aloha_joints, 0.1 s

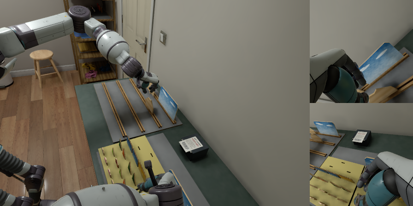R joints 133 49 -132 80 -33 55 172, 748 -278 230, -53 39 -76, 82 45 -34, 19, tips 21 38 153, 30 78 154, 6 78 154. L joints 126 47 -116 102 50 -81 79, 799 332 222, -4 33 -94, -92 -37 -9, 19, tips 22 -38 153, 30 -76 154, 6 -79 154. Torso joints 484. Base. Camera 685 -618 881, 13 77 -62, 99 -10 9
[2.199, 0.826, -2.022, 1.772, 0.873, -1.411, 1.375, 0.16, 0.022, -0.038, 0.153, 0.030, -0.076, 0.154, 0.006, -0.079, 0.154, 2.318, 0.861, -2.296, 1.395, -0.569, 0.962, 3.002, 0.16, 0.021, 0.038, 0.153, 0.030, 0.078, 0.154, 0.006, 0.078, 0.154, 0.484, 0.000, 0.000, 0.000]

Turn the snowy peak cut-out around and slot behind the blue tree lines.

[2.215, 0.901, -2.052, 1.718, 0.852, -1.326, 1.273, 0.13, 0.022, -0.042, 0.152, 0.030, -0.075, 0.154, 0.006, -0.077, 0.154, 2.320, 0.861, -2.296, 1.395, -0.569, 0.963, 3.002, 0.16, 0.022, 0.038, 0.154, 0.030, 0.078, 0.154, 0.006, 0.078, 0.155, 0.483, 0.000, 0.000, 0.000]
